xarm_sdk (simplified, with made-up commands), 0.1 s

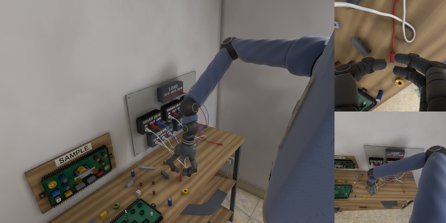R 603 -111 43, 14 16 -98, -84 -50 -20, 13, tips 0 -19 158, 15 17 160, -15 17 160. Base. Camera 113 538 750, 60 -70 -40, -77 -63 -6
arm.set_servo_cartesian([603.1, -110.5, 43.0, -168.5, 4.0, -58.8])
arm.set_gripper_position(75)
arm.move_thumb(0.0, -18.9, 158.2)
arm.move_index(15.2, 17.1, 159.8)
arm.move_middle(-15.2, 17.0, 159.8)
base.move(0.0, 0.0, 0.0)

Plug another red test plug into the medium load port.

arm.set_servo_cartesian([605.3, -115.7, 18.5, -168.4, 4.0, -58.2])
arm.move_thumb(0.0, -19.3, 158.1)
arm.move_index(15.2, 17.0, 159.9)
arm.move_middle(-15.2, 17.1, 160.0)
